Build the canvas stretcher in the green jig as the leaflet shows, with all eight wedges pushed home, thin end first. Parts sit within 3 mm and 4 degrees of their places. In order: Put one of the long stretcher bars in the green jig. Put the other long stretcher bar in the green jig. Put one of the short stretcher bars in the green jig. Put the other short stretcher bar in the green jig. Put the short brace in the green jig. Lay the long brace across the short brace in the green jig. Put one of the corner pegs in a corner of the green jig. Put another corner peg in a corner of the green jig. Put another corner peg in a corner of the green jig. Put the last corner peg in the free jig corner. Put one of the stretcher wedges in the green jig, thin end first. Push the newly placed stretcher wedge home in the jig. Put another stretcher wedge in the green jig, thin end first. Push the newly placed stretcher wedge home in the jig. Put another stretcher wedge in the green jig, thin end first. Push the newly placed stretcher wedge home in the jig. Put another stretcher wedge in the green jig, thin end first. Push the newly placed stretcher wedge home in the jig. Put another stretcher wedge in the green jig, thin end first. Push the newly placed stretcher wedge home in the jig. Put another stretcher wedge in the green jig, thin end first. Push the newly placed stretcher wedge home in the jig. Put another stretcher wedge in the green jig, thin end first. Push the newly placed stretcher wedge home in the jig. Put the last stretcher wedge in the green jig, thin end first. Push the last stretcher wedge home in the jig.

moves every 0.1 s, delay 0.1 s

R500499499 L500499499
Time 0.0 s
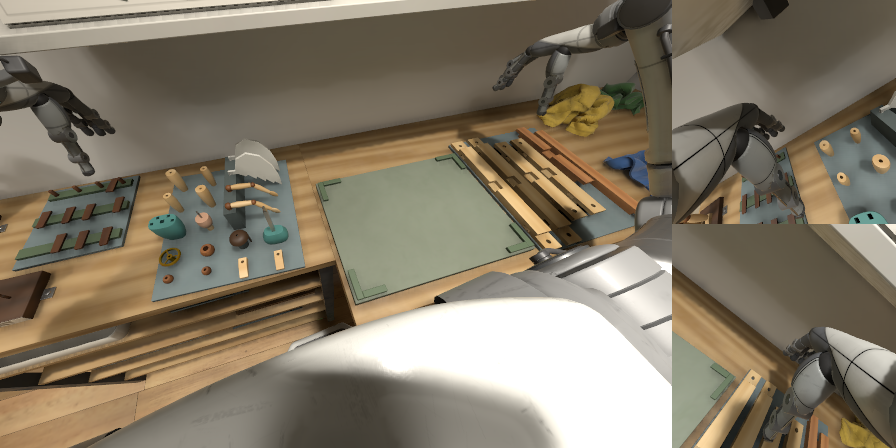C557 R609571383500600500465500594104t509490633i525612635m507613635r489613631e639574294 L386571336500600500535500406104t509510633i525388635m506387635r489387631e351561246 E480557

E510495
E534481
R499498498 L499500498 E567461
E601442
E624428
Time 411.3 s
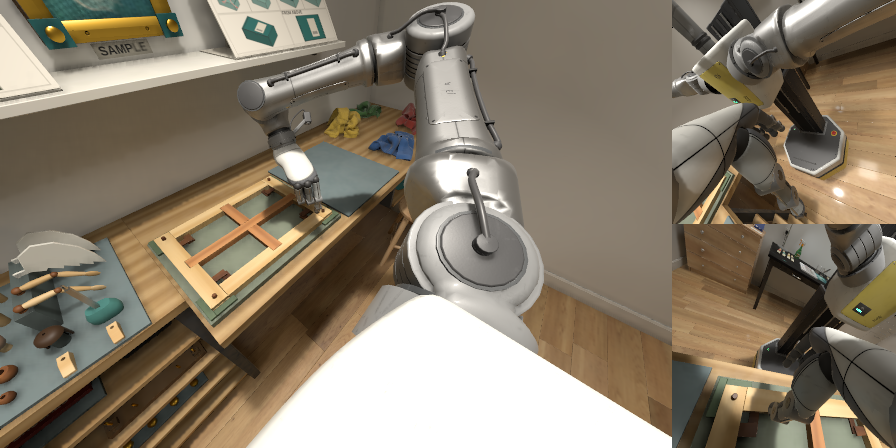C546 R485596361506600505548502413039t512513633i516589635m507547580r489543571e547518368 L395573198500600500400500491104t509510633i525388635m506387635r489387631e388547120 E450546

R525482483496512503500
R515489489497510503500
R507494495498508502500
R503498498499505501500
hold
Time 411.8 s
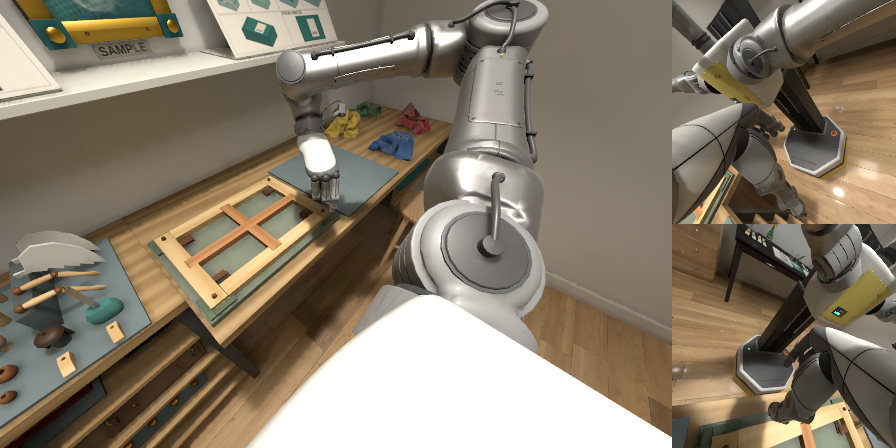C546 R495589354500600500529500404039t512513633i516589635m507547580r489543571e565517362 L394573198500600500400500491104t509510633i525388635m506387635r489387631e388547120 E450546

hold
hold
hold
hold
hold
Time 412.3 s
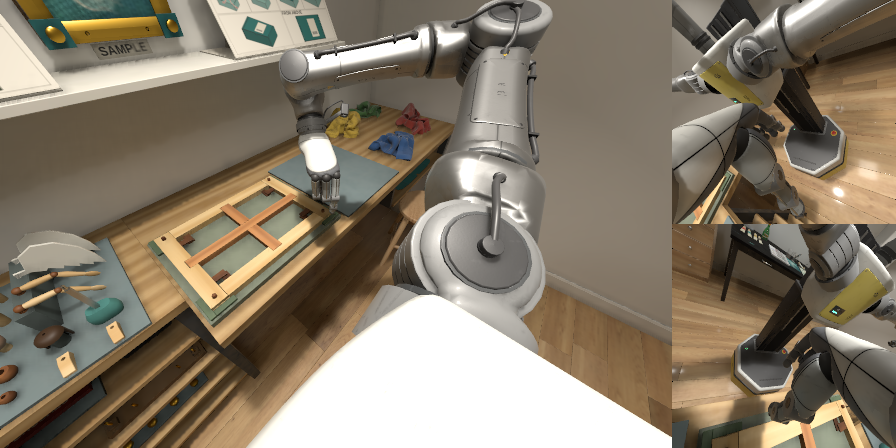C546 R496589354500600500527500404039t512513633i516589635m507547580r489543571e566517362 L395573198500600500400500491104t509510633i525388635m506387635r489387631e388547120 E450546

hold
hold
hold
hold
hold
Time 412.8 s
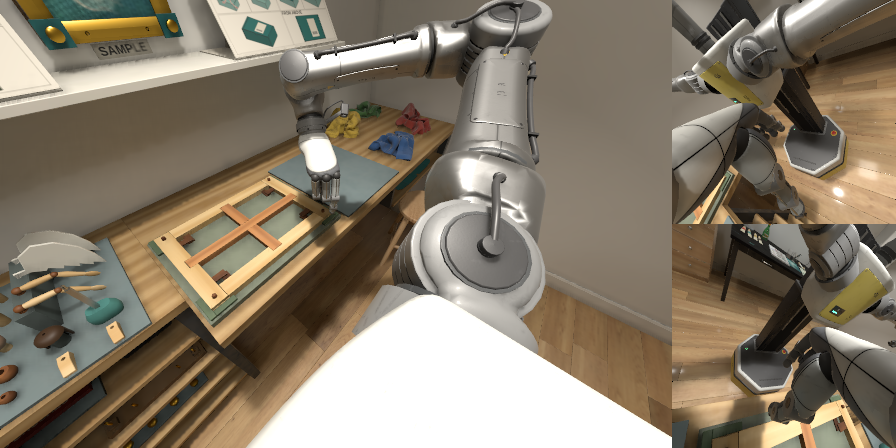C546 R496589354500600500527500404039t512513633i516589635m507547580r489543571e566517362 L395573198500600500400500491104t509510633i525388635m506387635r489387631e388547120 E450546

done
